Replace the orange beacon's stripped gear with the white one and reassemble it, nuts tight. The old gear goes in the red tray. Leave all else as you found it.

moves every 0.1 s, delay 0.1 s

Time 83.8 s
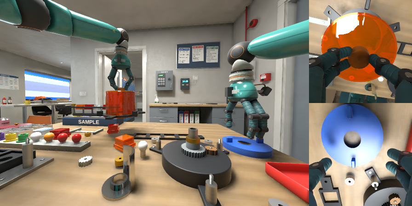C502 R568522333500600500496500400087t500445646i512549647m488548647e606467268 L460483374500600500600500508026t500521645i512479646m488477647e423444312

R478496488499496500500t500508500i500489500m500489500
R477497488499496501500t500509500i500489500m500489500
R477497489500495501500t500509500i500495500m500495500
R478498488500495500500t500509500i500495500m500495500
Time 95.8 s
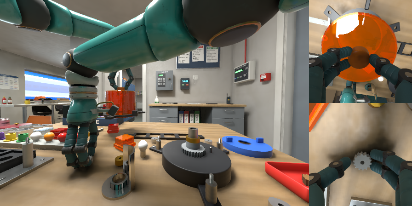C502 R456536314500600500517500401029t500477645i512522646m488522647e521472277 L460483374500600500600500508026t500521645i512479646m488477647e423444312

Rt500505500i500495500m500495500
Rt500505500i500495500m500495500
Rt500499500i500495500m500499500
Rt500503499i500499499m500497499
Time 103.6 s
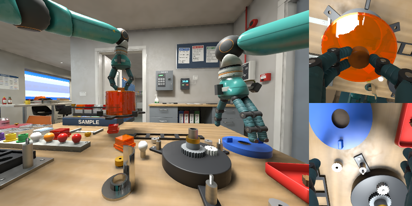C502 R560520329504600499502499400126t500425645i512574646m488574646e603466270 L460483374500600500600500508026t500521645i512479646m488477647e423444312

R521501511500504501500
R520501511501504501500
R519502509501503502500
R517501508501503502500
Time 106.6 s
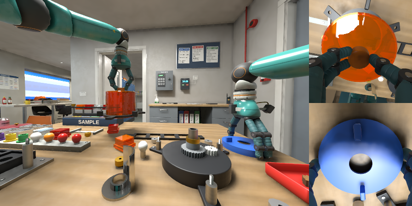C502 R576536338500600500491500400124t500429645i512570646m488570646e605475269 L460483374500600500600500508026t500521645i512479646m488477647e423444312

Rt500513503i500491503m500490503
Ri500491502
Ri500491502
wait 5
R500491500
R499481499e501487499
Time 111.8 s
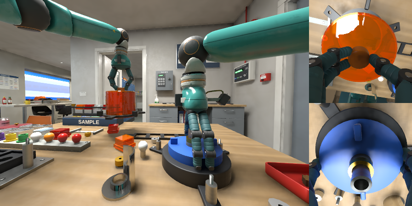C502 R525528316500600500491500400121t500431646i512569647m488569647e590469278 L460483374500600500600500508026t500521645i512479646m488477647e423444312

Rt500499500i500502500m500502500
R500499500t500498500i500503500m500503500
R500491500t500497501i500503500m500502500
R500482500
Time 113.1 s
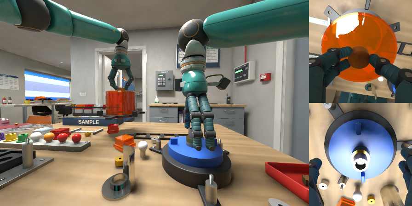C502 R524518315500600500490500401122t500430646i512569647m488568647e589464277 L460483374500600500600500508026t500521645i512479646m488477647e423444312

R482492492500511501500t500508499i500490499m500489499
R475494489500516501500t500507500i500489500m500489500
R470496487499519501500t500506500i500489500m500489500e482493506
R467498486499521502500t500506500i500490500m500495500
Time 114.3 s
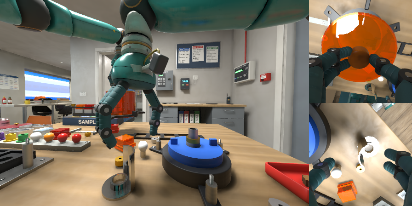C502 R488515299494600496422492438078t500451646i512546647m488546647e566460283 L460483374500600500600500508026t500521645i512479646m488477647e423444312

R493507497499505501500t500501500i500499500m500499500
R497505499i500502500m500502500
hold
hold
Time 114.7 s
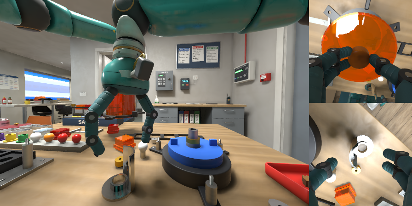C502 R485518298493600495418491443073t500454646i512544647m488544647e563461284 L460484374500600500600500508026t500521645i512479646m488477647e423444312

hold
hold
R500505500500503500500t500504500i500496500m500496500
R500512500500507500500t500505500i500495500m500495500
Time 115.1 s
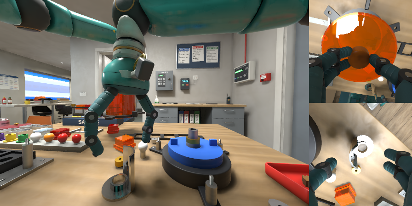C502 R485518298492600495418491443076t500453646i512545647m488546647e563461284 L460484374500600500600500508026t500521645i512479646m488477647e423444312

R500518500500509500500m500495500
R500521500501509500500t500504500i500495500m500495500
R500525500t500505500i500495500m500495500
R500527500500502500500i500495500m500495500
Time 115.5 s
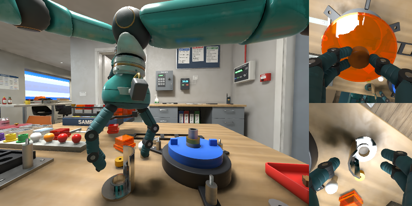C502 R485526298492600496412491454065t500458646i512540647m488540647e563465284 L460484374500600500600500508026t500521645i512479646m488477647e423444312

R500525500t500505500i500495500m500495500
R500520500t500505500i500495500m500495500
R500511500t500505500i500495500m500495500
Rt500505500i500495500m500495500
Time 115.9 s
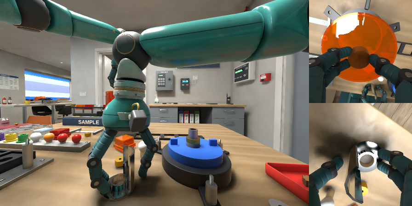C502 R485535298492600496411491455053t500464646i512534647m488534647e563471285 L460484374500600500600500508026t500521645i512479646m488477647e423444312

Rt500505500i500495500m500495500
Rt500505500i500494500m500495500
Rt500505500i500495500m500495500
Rt500505500i500495500m500495500
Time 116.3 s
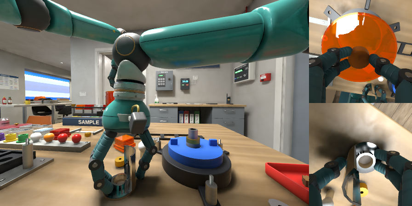C502 R485535298492600496411491455043t500469646i512529647m488529647e563472285 L460484374500600500600500508026t500521645i512479646m488477647e423444312

Rt500502500i500495500m500498500
Ri500499500
Rt500505499i500497499m500497499
Rt500509498i500495499m500494499
R500499500t500510497i500494498m500493498
R500490500e500490500
R502479501500499500500t500510497i500493498m500492498
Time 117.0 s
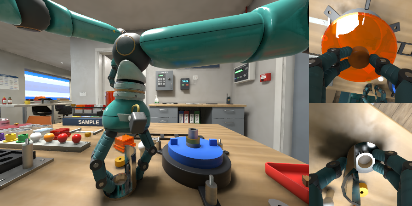C502 R485535298492600496411491455038t500471645i512526646m488527647e563472285 L460484374500600500600500508026t500521645i512479646m488477647e423444312

R510468504500493500500t500509498
R519461508500486499500
R529460514500479499500
R536465517500474499500
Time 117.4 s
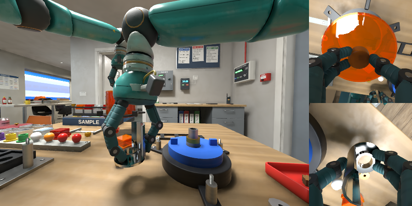C502 R489523300493600496417492445038t500471645i512526646m488527647e567464284 L460483374500600500600500508026t500521645i512479646m488477647e423444312

R541471519499470499500
R545476521499467499500
R546485521499466499500e525497492
R546493522499467499500e523499492
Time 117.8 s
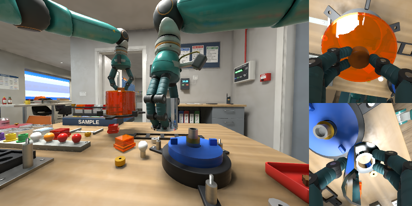C502 R509509310496600493452492413038t500471645i512526646m488527647e577460281 L460483374500600500600500508026t500521645i512479646m488477647e423444312

R539499518499471500500e518502494
R530503514499477500500e513504496
R518508508499486499500e507505498
R507512504500494499500
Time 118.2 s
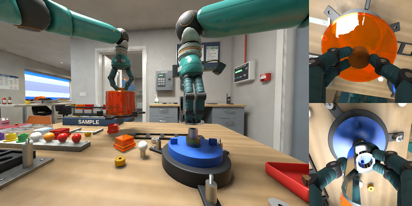C502 R524509317499600491488491401038t500471645i512526646m488527647e585460279 L460483374500600500600500508026t500521645i512479646m488477647e423444312

R502508501
hold
R500500500
hold
R499500500499500500500
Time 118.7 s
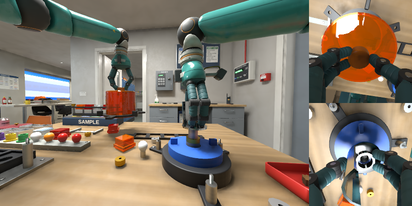C502 R525512317500600491491491401038t500471645i512526646m488527647e586462279 L460483374500600500600500508026t500521645i512479646m488477647e423444312

R499501502496500501500
R499502504493500501500
R499503503492500501500
R500502501493500501500
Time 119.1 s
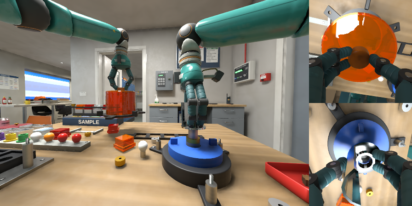C502 R525513318499599484491484402038t500471645i512526646m488527647e584463280 L460483374500600500600500508026t500521645i512479646m488477647e423444312

R499502499
R500501498
R500501497
hold
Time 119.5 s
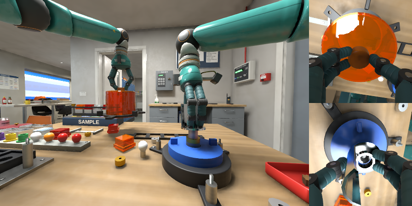C502 R525513318498598480492479403038t500471645i512526646m488527647e582464280 L460483374500600500600500508026t500521645i512479646m488477647e423444312

R500501498502500499500
R500501498504500499500
R500502498506500499500
R500504499506500500500
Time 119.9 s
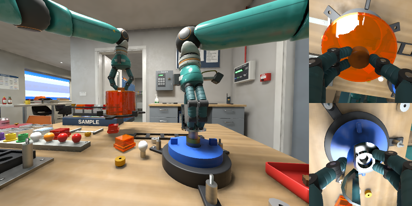C502 R525514317499599484491484402038t500471645i512526646m488527646e583464280 L460483374500600500600500508026t500521645i512479646m488477647e423444312

R500505499506500500500
R500504500504500500500
R500504501
R500504500
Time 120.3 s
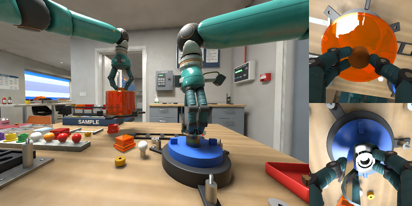C502 R525516317499600491491491401038t500471645i512526646m488527646e586464279 L460483374500600500600500508026t500521645i512479646m488477647e423444312

R500505500
R500504500
R500504500
R500504500
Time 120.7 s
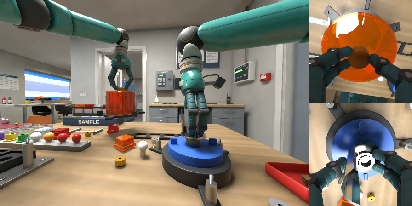C502 R525517317499600491491491401038t500471645i512526646m488527646e586465279 L460483374500600500600500508026t500521645i512479646m488477647e423444312

hold
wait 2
R500504500502500499500
R500504499503500499500
R500504499503500500500
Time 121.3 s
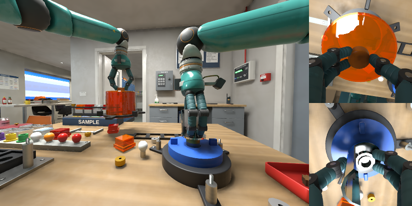C502 R525518318499600491491491401038t500471645i512526646m488527646e586466279 L460483374500600500600500508026t500521645i512479646m488477647e423444312

R500505500503500500500
hold
hold
hold
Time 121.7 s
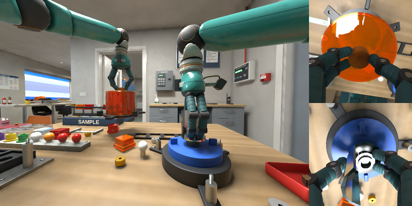C502 R524518317499600495491495401038t500471645i512526646m488527646e587466279 L460483374500600500600500508026t500521645i512479646m488477647e423444312

hold
hold
R500500500500500500500
hold
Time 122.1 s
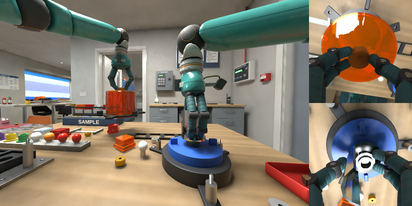C502 R524518317499600495491495401038t500471645i512526646m488527646e587466279 L460483374500600500600500508026t500521645i512479646m488477647e423444312

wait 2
R500501500t500508498i500495499m500494499
R501502500501499500500t500503500i500498500m500497500
Rt500499500i500501500m500501500
R501501500t500498500i500502500m500502500
R500493500t500497500i500503500m500504500
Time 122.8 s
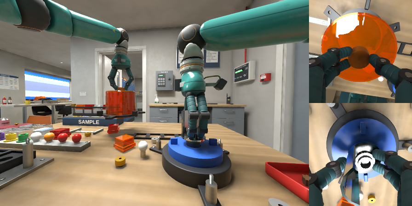C502 R525518317499600496492496400039t500471646i512526646m488527646e588466278 L460483374500600500600500508026t500521645i512479646m488477647e423444312

R500482500t500496500i500504500m500505500
R500468500500501500500t500495500i500506500m500506500
R499462500i500506500
R495464501
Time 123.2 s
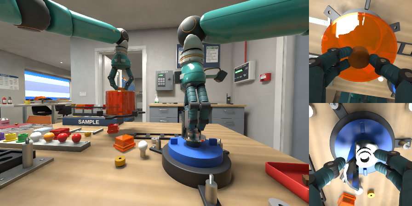C502 R525511317499600495492495400048t500466646i512531646m488532646e587462278 L460483374500600500600500508026t500521645i512479646m488477647e423444312

R489471502501499500500
R477481504501496499500
R466490505501493499500e468489508
R459503506502492500500e465496509
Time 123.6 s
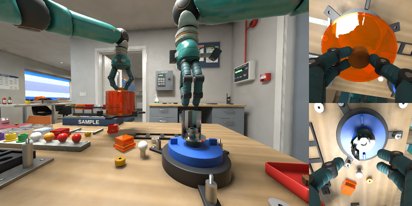C502 R520499318500600496494496400053t500464646i512534646m488534646e581456279 L460483374500600500600500508026t500521645i512479646m488477647e423444312

R457516507502493500500e464506509
R461529507502493500500e468514508
R466536506502493500500e471517507
R471537505501494500500e475519505
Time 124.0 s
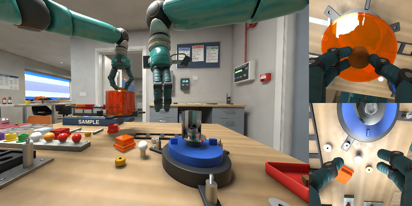C502 R502504321500600498505498400053t500464646i512535646m488534646e565457283 L460483374500600500600500508026t500521645i512479646m488477647e423444312

R476533504501496501500e479517504
R485526502501497501500
R494519501501499500500
R499511500
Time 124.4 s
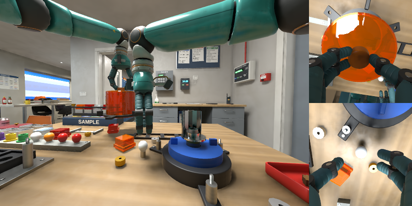C502 R492519322500600499512499401053t500464646i512535646m488534646e557464285 L460483374500600500600500508026t500521645i512479646m488477647e423444312

hold
hold
hold
R500505500t500505500i500496501m500496501
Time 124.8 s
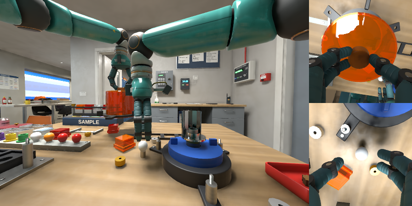C502 R491521322500600500512500401053t500464646i512535646m488534646e556466285 L460483374500600500600500508026t500521645i512479646m488477647e423444312

R500511500
R500514500t500505500i500495500m500495500
R500514500t500505500i500495500m500495500
R500512500t500505500i500495500m500495500
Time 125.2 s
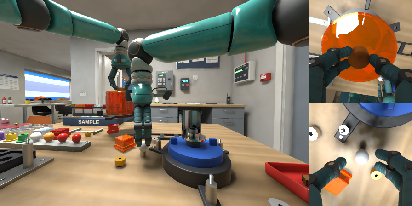C502 R491526322500600500512500401044t500469646i512530647m488530647e556468285 L460483374500600500600500508026t500521645i512479646m488477647e423444312

R500510500t500506500i500495500m500495500
R500506500t500506500i500495500m500495500
Rt500506500i500495500m500495500
Rt500506500i500495500m500495500
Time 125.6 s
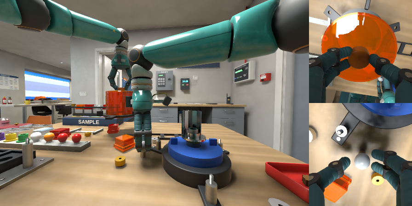C502 R491529322500600500512500401031t500476646i512525647m488524647e556471285 L460483374500600500600500508026t500521645i512479646m488477647e423444312

Rt500506500i500495500m500495500
Rt500506500i500495500m500495500
Rt500506500i500495500m500495500
Rt500501500i500495500m500499500
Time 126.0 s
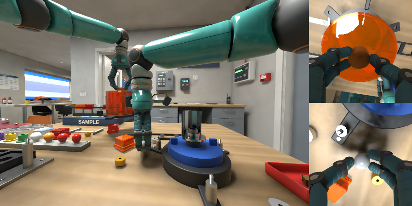C502 R491529322500600500512500401020t500482646i512519647m488520647e556471285 L460483374500600500600500508026t500521645i512479646m488477647e423444312

Rt500502499i500499499m500498499
Rt500506497i500497498m500495498
Rt500511496i500495498m500492498
Rt500513495i500492497m500490497
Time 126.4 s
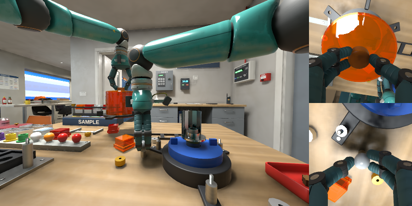C502 R491529322500600500512500401019t500483646i512518646m488519647e556470285 L460483374500600500600500508026t500521645i512479646m488477647e423444312

hold
R500498500t500511496
R500490500i500492498
R501480499500501500500
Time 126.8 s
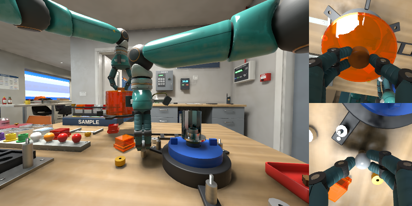C502 R491529322500600500512500401017t500484645i512517646m488519647e556470285 L460483374500600500600500508026t500521645i512479646m488477647e423444312

R506471498500508500500
R512464497500517500500e513479497
R519459496501525501500e518475497
R523459494501530501500e522475495
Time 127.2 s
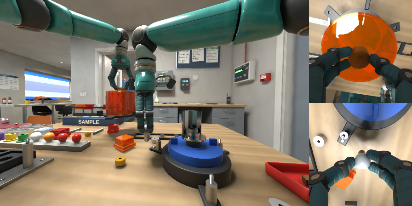C502 R495515322500600500495500400017t500484645i512517646m488519647e559464285 L460483374500600500600500508026t500521645i512479646m488477647e423444312

R525458493500533500500
R525458494500533500500
R524464494500533500500
R525471494500533500500
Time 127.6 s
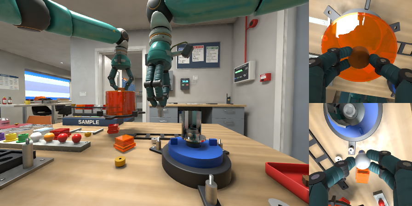C502 R506498319500600501449500414017t500484645i512517646m488519647e568454282 L460483374500600500600500508026t500521645i512479646m488477647e423444312

R525482494500533501500e521487492
R525492494500533501500
R525500494500533500500
R523505495500531500500
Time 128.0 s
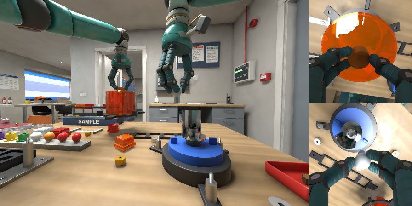C502 R516491317500600500415500448017t500484645i512517646m488519647e578448279 L460483374500600500600500508026t500521645i512479646m488477647e423444312

R520512495500527500500
R516518496500521500500
R509522498500512500500
R504525499499505500500e506510500
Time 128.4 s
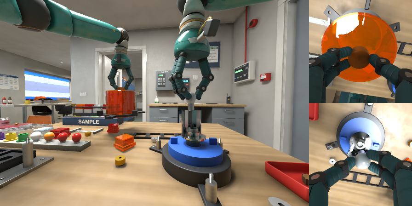C502 R524496316500600500402500481017t500484645i512517646m488519647e586450276 L460483374500600500600500508026t500521645i512479646m488477647e423444312

R501523500e504508500
R500518500500500500500
R500511500
hold
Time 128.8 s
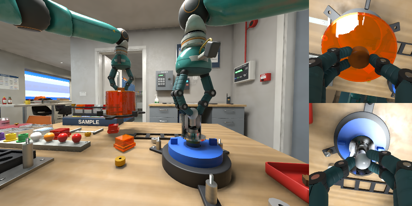C502 R525505315500600499401500484017t500484645i512517646m488519647e588454276 L460483374500600500600500508026t500521645i512479646m488477647e423444312

hold
hold
Rm500489496
hold
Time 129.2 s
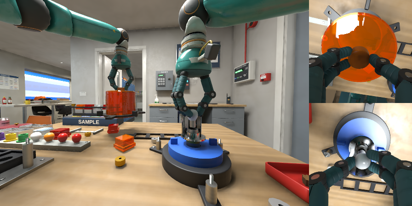C502 R525506315500600500401500484017t500484645i512517646m488519647e588455276 L460483374500600500600500508026t500521645i512479646m488477647e423444312

hold
R500500499
hold
R501502498 Lt500482493i500517493m500518493
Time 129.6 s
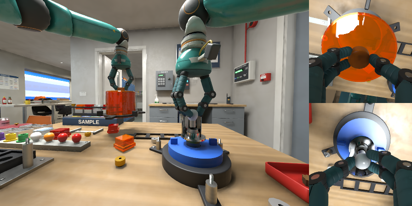C502 R525506315500600500401500484017t500484645i512517646m488519647e588455276 L460483374500600500600500508026t500521645i512479646m488477647e423444312

R501503499
R500504500
R500505500
R500505500
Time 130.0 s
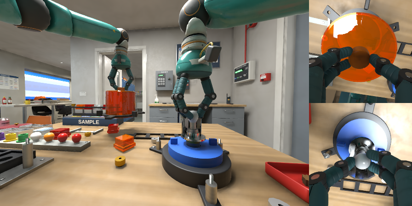C502 R525507315500600500401500484017t500484645i512517646m488519647e589455276 L460483374500600500600500508026t500521645i512480646m488478646e423444312

R500505500
R500504499
R500504499
R500504500
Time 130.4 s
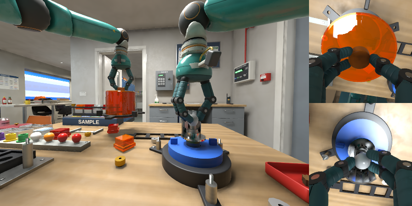C502 R525509315500600500401500484017t500484645i512517646m488519647e589457276 L460483374500600500600500508026t500521645i512480646m488478646e423444312

hold
hold
Rt500514494i500490496m500487495
R500500500500499500500t500524489i500482493m500479492
Rt500531482i500476489m500473488
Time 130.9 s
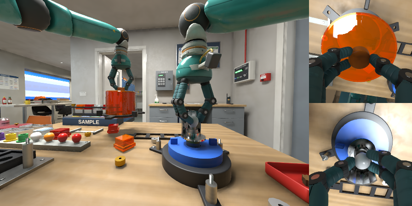C502 R525510315500600500401500484017t500484645i512517646m488519647e589457276 L460483374500600500600500508026t500521645i512480646m488478646e423444312

R500501500t500531482
R500503500t500531482
R500505500500501500500m500473487
R500508500
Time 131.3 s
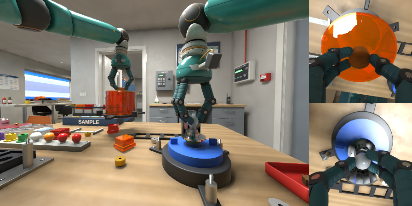C502 R525510315500600500401500483015t500485645i512516646m488518646e589457276 L460483374500600500600500508026t500521645i512480646m488478646e423444312

R500510500
R500512500
R500514500t500531482m500474489
R500514500
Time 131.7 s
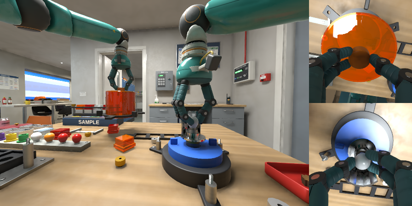C502 R525511315500600500401500484015t500485645i512515645m488518646e589458277 L460483374500600500600500508026t500521645i512480646m488478646e423444312

R500515500 Lt500480492i500515494m500516494
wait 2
R500511500
R500506500
R499503500
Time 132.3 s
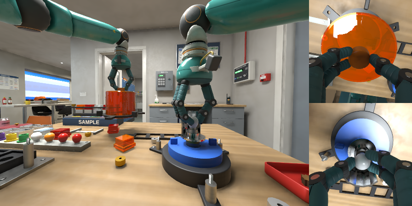C501 R525511315499600501401499484015t500485645i512515645m488518646e590458277 L460483374500600500600500508026t500521645i512480646m488478646e423444312

R499500500
hold
hold
hold
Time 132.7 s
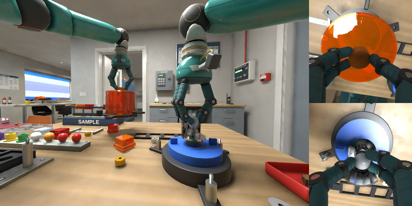C502 R525510315500600500401500484015t500485645i512515645m488518646e589458277 L460483374500600500600500508026t500521645i512480646m488478646e423444312

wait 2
Rt500525488i500482493m500480493 L500500500500499500500
R500500500500499500500t500509497i500494498m500493498
Rt500499500i500501500m500501500
Rt500498500i500502500m500502500 L501499499
